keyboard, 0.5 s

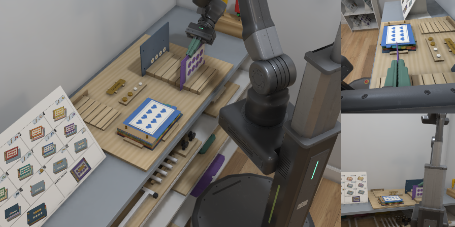R 69 1000 1373, -47 44 -76, -85 0 52, 1. Base. Camera 1961, 0 69 72, 100 1 0

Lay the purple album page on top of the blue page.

> a6 r91 s8 x1
